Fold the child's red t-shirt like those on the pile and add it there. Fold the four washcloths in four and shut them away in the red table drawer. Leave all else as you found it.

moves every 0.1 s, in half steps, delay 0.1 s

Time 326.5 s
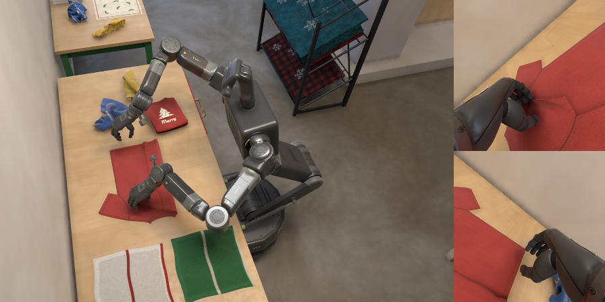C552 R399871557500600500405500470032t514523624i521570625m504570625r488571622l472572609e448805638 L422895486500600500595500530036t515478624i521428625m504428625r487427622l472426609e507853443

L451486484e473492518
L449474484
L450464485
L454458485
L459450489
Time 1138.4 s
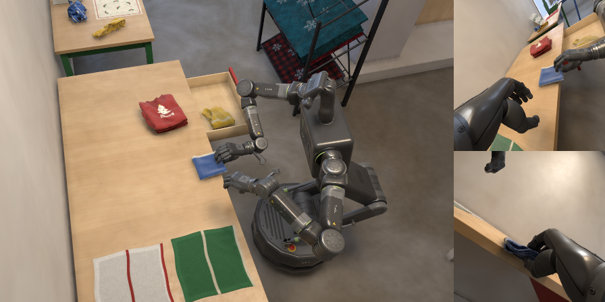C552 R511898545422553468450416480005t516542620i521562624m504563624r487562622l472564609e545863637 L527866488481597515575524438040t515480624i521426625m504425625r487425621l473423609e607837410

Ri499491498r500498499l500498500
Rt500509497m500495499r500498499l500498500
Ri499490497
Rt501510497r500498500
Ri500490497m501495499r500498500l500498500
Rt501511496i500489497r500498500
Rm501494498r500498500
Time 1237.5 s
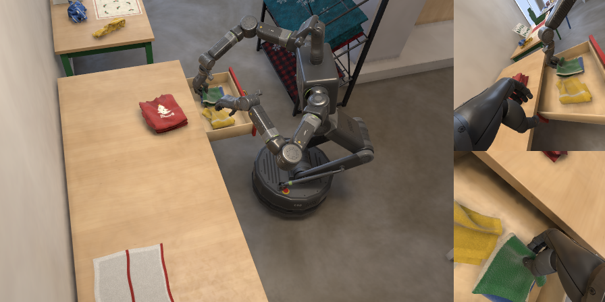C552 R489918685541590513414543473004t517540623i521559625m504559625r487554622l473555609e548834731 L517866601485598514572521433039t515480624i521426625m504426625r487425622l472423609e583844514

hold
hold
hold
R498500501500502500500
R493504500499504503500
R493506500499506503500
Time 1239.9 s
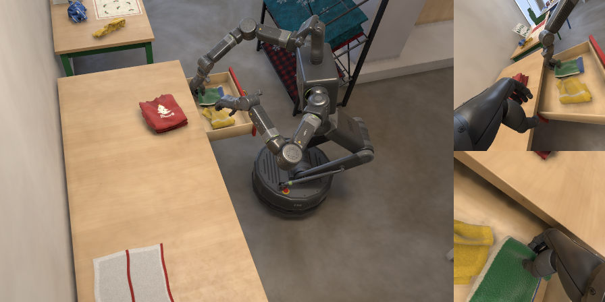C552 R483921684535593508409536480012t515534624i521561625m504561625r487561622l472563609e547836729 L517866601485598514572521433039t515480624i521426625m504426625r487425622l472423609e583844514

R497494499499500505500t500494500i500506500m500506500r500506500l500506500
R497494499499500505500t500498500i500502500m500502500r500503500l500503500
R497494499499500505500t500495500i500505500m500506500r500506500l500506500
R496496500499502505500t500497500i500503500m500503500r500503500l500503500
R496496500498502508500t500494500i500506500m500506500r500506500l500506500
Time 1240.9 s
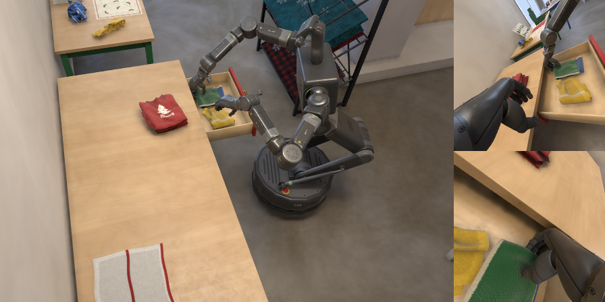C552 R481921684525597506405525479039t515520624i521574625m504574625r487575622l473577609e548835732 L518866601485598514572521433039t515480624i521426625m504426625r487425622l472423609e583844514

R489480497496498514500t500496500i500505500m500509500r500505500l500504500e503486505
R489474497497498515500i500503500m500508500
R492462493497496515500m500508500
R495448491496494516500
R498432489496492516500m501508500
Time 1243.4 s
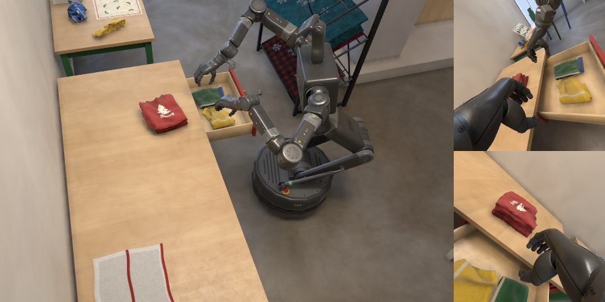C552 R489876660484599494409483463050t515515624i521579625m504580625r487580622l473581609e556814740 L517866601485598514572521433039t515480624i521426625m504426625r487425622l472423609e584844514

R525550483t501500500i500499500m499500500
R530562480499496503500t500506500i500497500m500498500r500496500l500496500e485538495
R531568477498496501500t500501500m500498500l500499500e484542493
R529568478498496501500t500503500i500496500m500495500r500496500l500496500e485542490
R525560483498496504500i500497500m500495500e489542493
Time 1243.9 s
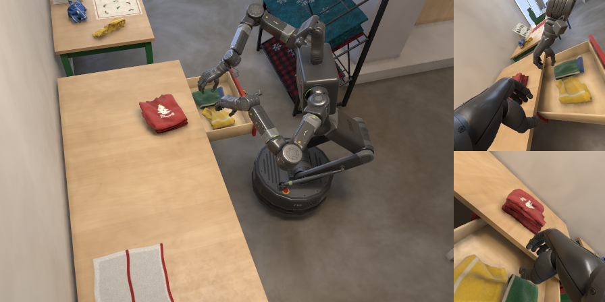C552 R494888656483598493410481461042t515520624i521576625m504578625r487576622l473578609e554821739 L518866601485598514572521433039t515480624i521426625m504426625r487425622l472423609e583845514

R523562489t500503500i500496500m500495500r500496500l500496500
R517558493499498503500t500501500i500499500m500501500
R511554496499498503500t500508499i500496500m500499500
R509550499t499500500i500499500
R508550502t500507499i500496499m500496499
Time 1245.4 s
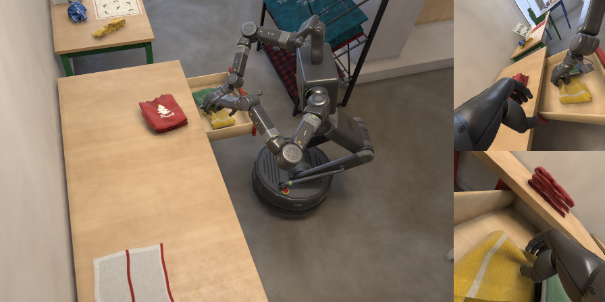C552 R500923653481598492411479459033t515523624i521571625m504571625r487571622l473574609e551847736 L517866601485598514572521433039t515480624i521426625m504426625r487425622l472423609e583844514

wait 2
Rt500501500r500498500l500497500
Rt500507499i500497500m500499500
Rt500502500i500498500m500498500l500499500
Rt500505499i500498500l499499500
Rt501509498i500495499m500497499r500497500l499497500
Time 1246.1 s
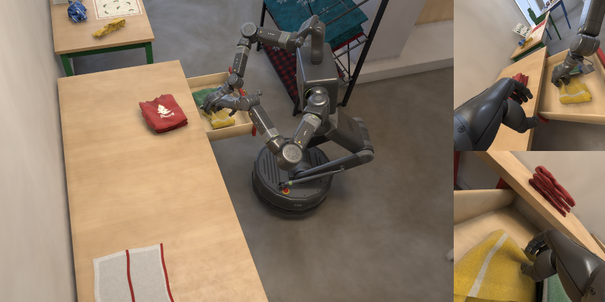C552 R500924653481598491411479459027t515527624i521569625m504570625r487569622l473572609e551847736 L517866601485598514572521433039t515480624i521426625m504426625r487425622l472423609e583844514

R500498500t500501500i500497500m500497500
Rt500503500i500497500m500499500l500498500
Rt499495502i500501501m500500501
Rt500502500i500498500m500499500r500496500l500496500
R501496502t500508498i500495499m500497500r500495500l500494500
Rt500501500i500498500m500496500r500499500l500498500
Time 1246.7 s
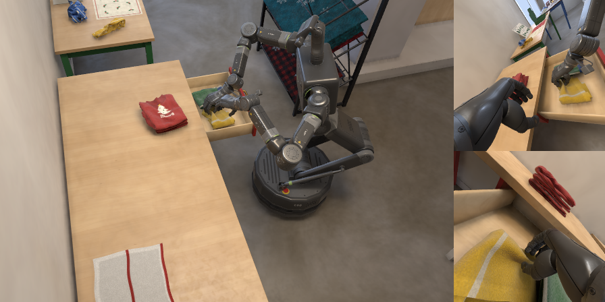C552 R500924653481598491411479459020t515531624i521565625m504567625r487564622l472567609e551847736 L517866601485598514572521433039t515480624i521426625m504426625r487425622l472423609e583844514

Rt500502500i500498500m500499500r500497500l500497500
Rt500497501m500499500r500499500l500499500
R500498500t500501500m500499500r500496500l500496500
Rt501509497i500495498m500496499r500496500l500496500
Rt502517494i500491497m500494498
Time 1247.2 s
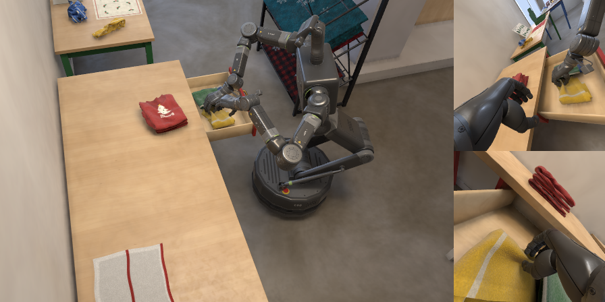C552 R500923653481598491411479459014t515533624i521561625m504564625r487560622l472562609e551847736 L517866601485598514572521433039t515480624i521426625m504426625r487425622l472423609e583844514

Rt502517494i500491497
Rm500496499
Ri499493498r500499500l500499500
Rt501510496i499492498m500498500r500498500l500498500
Rt501511496
Ri500491498m500498500r500498500l500498500
Rt501512495i500491497r500498500l500498500
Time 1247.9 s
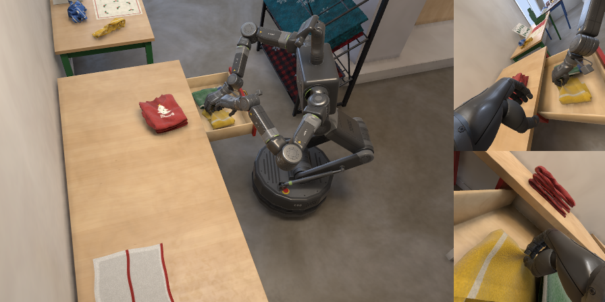C552 R500923653481598491411479459000t516543622i521557625m504557624r487556622l472558609e551847736 L517866601485598514572521433039t515480624i521426625m504426625r487425622l472423609e583844514

Rt501513495i500490497m500497499
Rr500498500l500498500
hold
Ri499489496m500497499
Rt501513494l500499500
Rr500499500
Rt501514494
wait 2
R502490499 L503498498
R504480495 L504498495500498500500
R506466490499500498500 L507496489501496502500
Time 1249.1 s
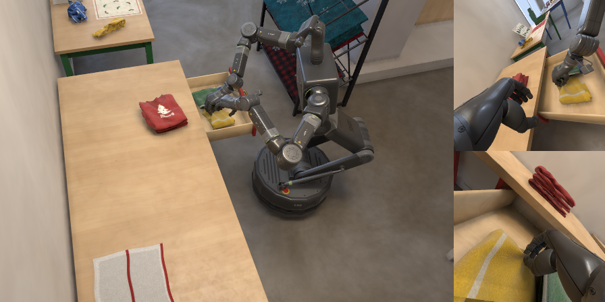C552 R500923652481598491411479459000t516543622i521557625m504556624r487552622l472554609e551846736 L518866600485598514572521433039t515480624i521426625m504426625r487425622l472423609e584844514

R508456486 L508496486501496502500
R508450486502502499500e491464489 L509496483501496502500
R510448485502502499500e491460489 L509496483500496500500
R509448488e492460491 L508494482501496502500
R509446488501500497500 L509494483501496502500
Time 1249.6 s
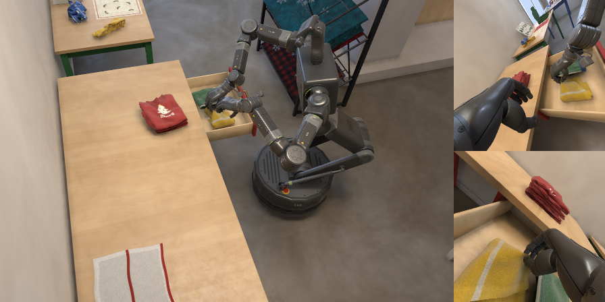C552 R501912649482598492411480460000t516543622i521557625m504556624r487552622l472554609e550838734 L519865596484598515574522436039t515480624i521426625m504426625r487425622l472423609e589844511

R510444489 L511494482501496502500
R509440488501502497500 L511494482500496500500
R510442489 L508494479500496500500
R510440489e501458495 L509492481501496502500
R511440491e502456492 L510492478501496502500
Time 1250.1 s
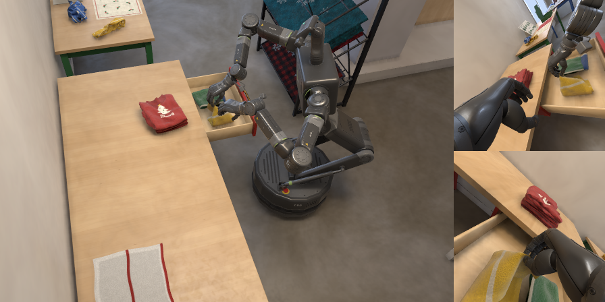C552 R503900646483598493410482460000t516543622i521557625m504556624r487552622l472554609e549831733 L521864592482597515576523439039t515480624i521426625m504426625r487425622l472423609e593843509

R510438494502502499500 L511492480501496502500
R510438494 L508494479501494502500
R510436494499502498500 L508492479501494502500
R510434494499502498500 L510492478501494502500
R511432496500504500500e509456495 L510490478501494502500
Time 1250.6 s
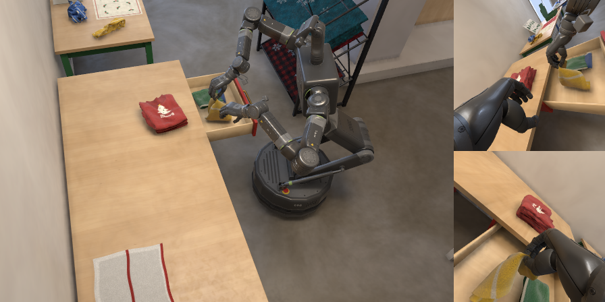C552 R506884644484598493409483462000t516543622i521557625m504556624r487552622l472554609e551819733 L523863586480597515578525443039t515480624i521426625m504426625r487425622l472423609e601841506

R514430496e510454494 L510490478501494502500
R516430495500502500500e512454497 L509488476501494502500
R517428497500502500500 L510488473501494502500
R518424499500504500500 L507486473500494504500
R519424501 L509486472502494503500
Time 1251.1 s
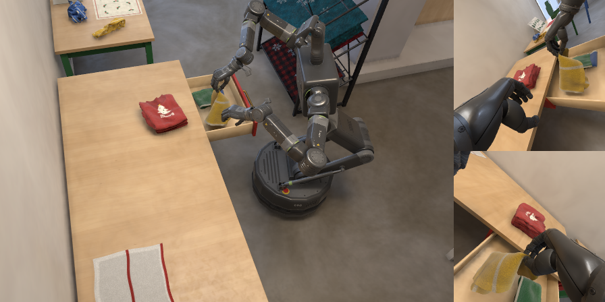C552 R508869643484598494409483463000t516543622i521557625m504556624r487552622l472554609e553810732 L524861580478596515580527446039t515480624i521426625m504426625r487425622l472423609e607839505

R519422501500504500500 L507486473502494503500
R519422501e521456500 L508486470501494502500
R520420502500502500500 L508486470501494502500
R522418501500502500500 L508484470501494502500
R521420504500504500500 L507484473501494502500
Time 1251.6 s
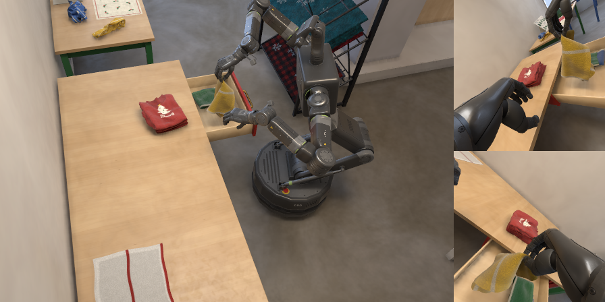C552 R513848642483598494408482466000t516543622i521557625m504556624r487552622l472554609e559799732 L526858571475596515582529452039t515480624i521426625m504426625r487425622l472423609e617836503

R518430503 L506484475
R514448504 L506488483501498502500
R508472502 L504494491499498503500
R504488502
hold
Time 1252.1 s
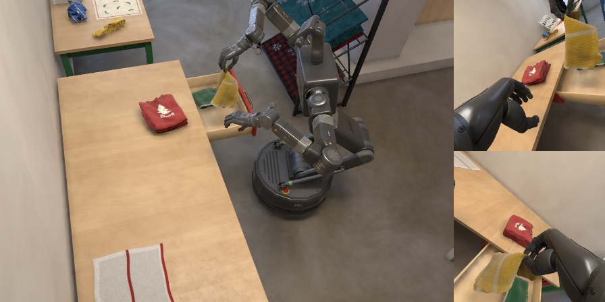C552 R516836642483598495407483467000t516543622i521557625m504556624r487552622l472554609e561794732 L527856567473595515583531454039t515480624i521426625m504426625r487425622l472423609e621834503

hold
hold
hold
hold
L502496503
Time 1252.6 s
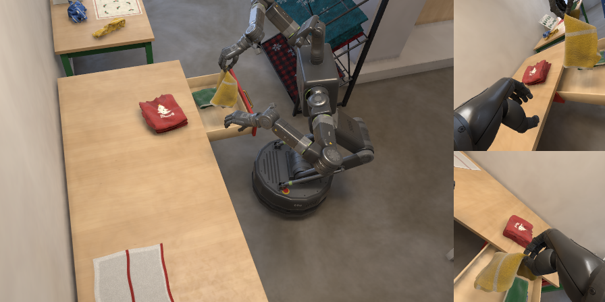C552 R516836643483598495407483467000t516543622i521557625m504556624r487552622l472554609e561794732 L527856567473595515583531454039t515480624i521426625m504426625r487425622l472423609e621834503

hold
hold
hold
hold
hold
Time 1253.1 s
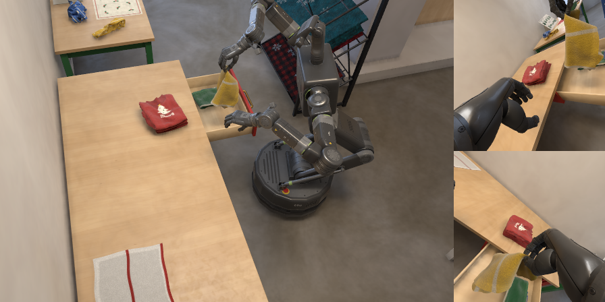C552 R516836643483598495407483467000t516543622i521557625m504556624r487552622l472554609e561794732 L527856567473595515583531454039t515480624i521426625m504426625r487425622l472423609e621834503

hold
hold
hold
hold
hold
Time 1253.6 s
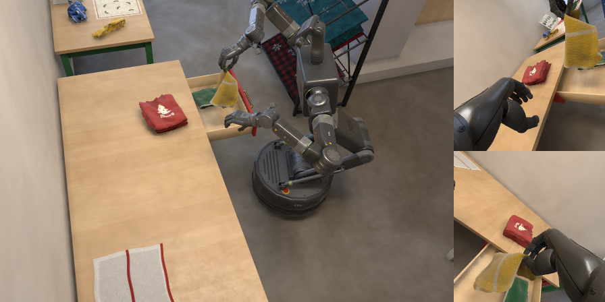C552 R516836643483598495407483467000t516543622i521557625m504556624r487552622l472554609e561794732 L527856567473595515583531454039t515480624i521426625m504426625r487425622l472423609e621834503

hold
hold
hold
hold
hold
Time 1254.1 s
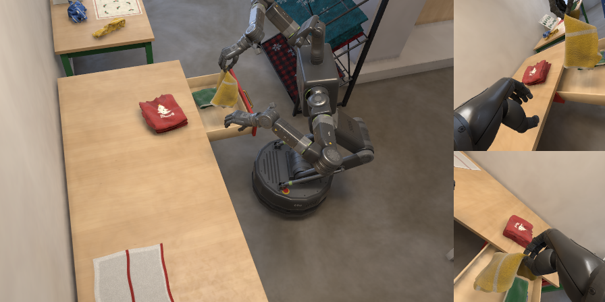C552 R516836643483598495407483467000t516543622i521557625m504556624r487552622l472554609e561794732 L527856567473595515583531454039t515480624i521426625m504426625r487425622l472423609e621834503

R510484508499512498500e510480494
R516468516500524496500
R522458522501530495500
R522460522502530496500
R515474514501520497500
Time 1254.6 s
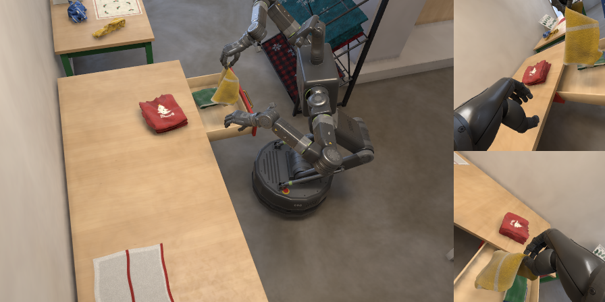C552 R519830645485599497403485482000t516543622i521557625m504556624r487552622l472554609e565788730 L527856567473595515583531454039t515480624i521426625m504426625r487425622l472423609e621834503

hold
hold
hold
hold
hold
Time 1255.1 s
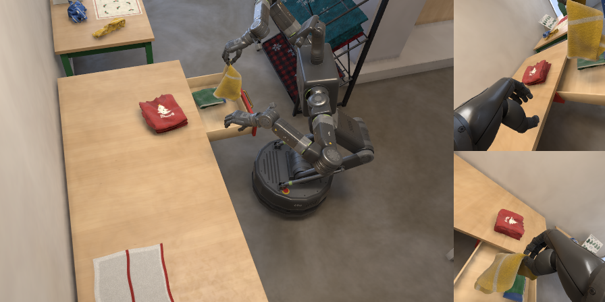C552 R520828646486599498402486488000t516543622i521557625m504556624r487552622l472554609e565787729 L527856567473595515583531454039t515480624i521426625m504426625r487425622l472423609e621834503

hold
hold
B500502500
B501508501
B502517502
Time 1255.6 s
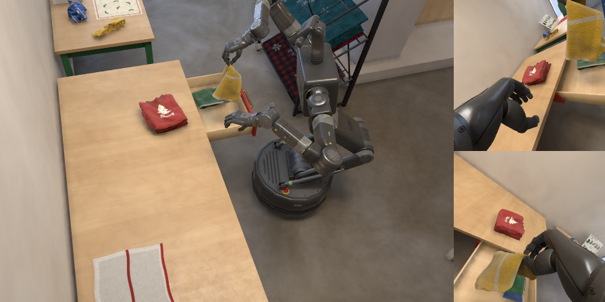C552 R520828646486599498402486488000t516543622i521557625m504556624r487552622l472554609e565787728 L527856567473595515583531454039t515480624i521426625m504426625r487425622l472423609e621834502

B503526503
B503535504
B504542506
B504548506
B505553507
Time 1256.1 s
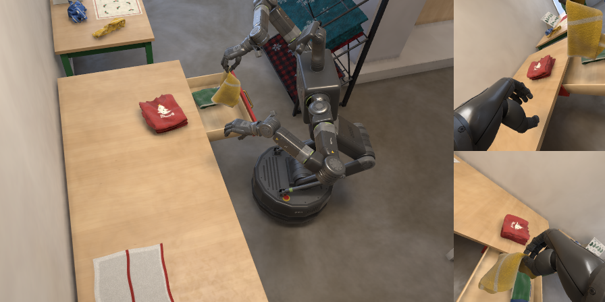C552 R519828630486599498402486486000t516543622i521557625m504556624r487552622l472554609e563787713 L527856551473595514584531455039t515480624i521426625m504426625r487425622l472423609e622834488

B506558507
B506562508
B506564508
B506565508
B506564508
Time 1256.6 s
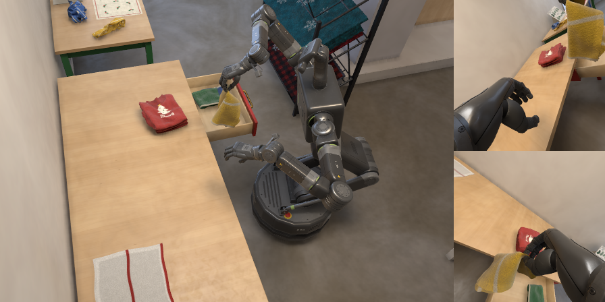C552 R517828592486599498402486483000t516543622i521557625m504556624r487552622l472554609e558787673 L527856512472595513585531458039t515480624i521426625m504426625r487425622l472423609e624834449

B506561508
B505558507
B505554507
B505549506
B504542506
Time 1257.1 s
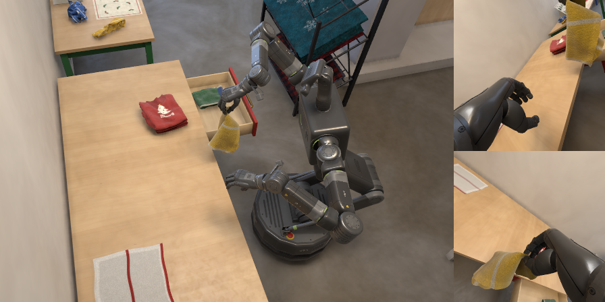C552 R516828557486599497403486481000t516543622i521557625m504556624r487552622l472554609e555787641 L528856478472595513586531460039t515480624i521426625m504426625r487425622l472423609e627834419

R500498504 B503534504
B502526503
B502517502
B501509501
hold
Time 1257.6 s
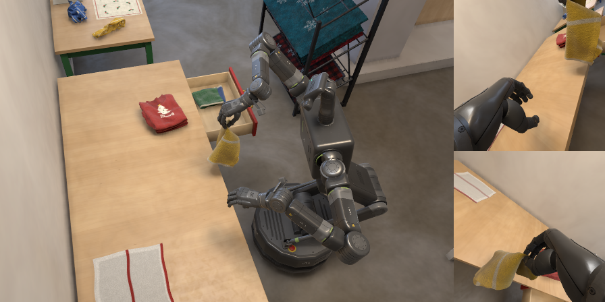C552 R516828541486599497403486479000t516543622i521557625m504556624r487552622l472554609e554787628 L529856462472595513587531461039t515480624i521426625m504426625r487425622l472423609e628834406

hold
hold
hold
hold
hold
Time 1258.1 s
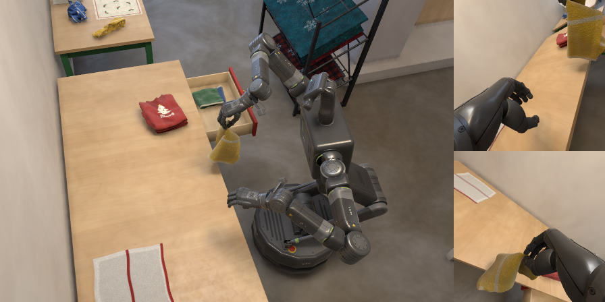C552 R516828541486599497403486479000t516543622i521557625m504556624r487552622l472554609e554787627 L529856462472595512587531461039t515480624i521426625m504426625r487425622l472423609e628834406

hold
hold
hold
hold
hold
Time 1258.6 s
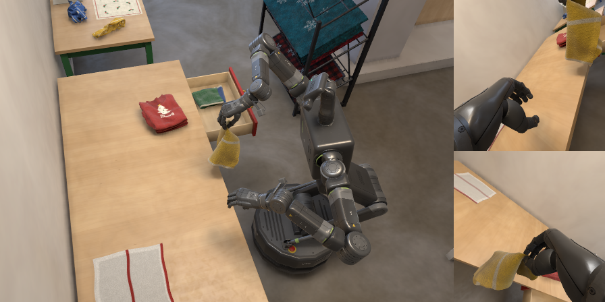C552 R516828541486599497403486480000t516543622i521557625m504556624r487552622l472554609e554787627 L529856462472595512587531461039t515480624i521426625m504426625r487425622l472423609e628834406

hold
hold
hold
hold
hold
